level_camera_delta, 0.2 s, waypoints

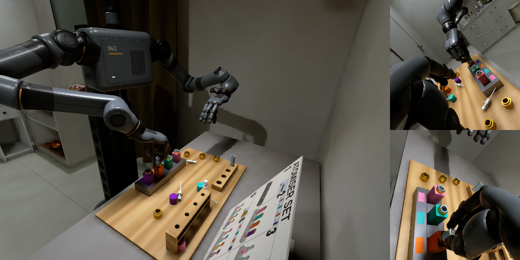R -125 378 595, 7 100 2, 87 -7 49, 8, tips 17 35 123, 25 61 125, 6 57 124, -14 43 56. L 76 312 823, -18 94 -30, 51 35 78, 96, tips 17 13 122, 29 -106 123, 6 -107 125, -18 -107 121. Camera 493, 1 40 91, 100 -4 0

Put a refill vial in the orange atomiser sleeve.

R500512500500500500492t502518494i499489496m500492496r500500500 L500500500t500500500m500500500r500500500
